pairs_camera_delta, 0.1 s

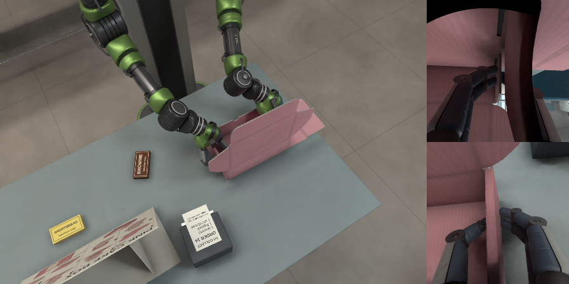R 24 78 1076, 37 85 38, -87 45 -17, 6, tips 0 -13 142, 12 10 145, -12 10 145. L 232 -29 1111, 41 86 29, 87 -47 16, 0, tips 0 8 145, 12 -7 146, -12 -7 146. Base. Camera 1004, -4 -48 -87

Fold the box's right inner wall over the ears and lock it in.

R: position x=+1 y=+6 z=+13 rotation rx=-1.7 ry=+0.4 rz=+0.6 grip=-6 thumb thumb_x=+0 thumb_y=+4 thumb_z=-1 index index_x=+0 index_y=-4 index_z=-2 middle middle_x=+0 middle_y=-5 middle_z=-1 | L: position x=+1 y=+1 z=+6 rotation rx=-0.6 ry=+0.5 rz=-0.4 thumb thumb_x=+0 thumb_y=-11 thumb_z=-5 index index_x=+0 index_y=+9 index_z=-4 middle middle_x=+0 middle_y=+9 middle_z=-4 | base forward=+0 left=+0 turn_left=+0.0
